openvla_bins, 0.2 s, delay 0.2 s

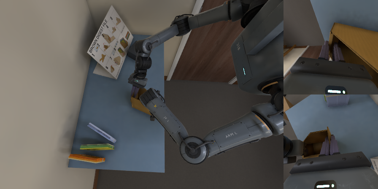R -48 2 901, -27 81 51, -91 -39 13, 6. L 108 84 980, 21 26 94, -89 -35 29, 17. Base. Camera 1828, 2 -38 -93

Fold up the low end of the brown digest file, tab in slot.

128 128 128 128 128 128 0 128 128 128 134 115 130 28 128 128 128
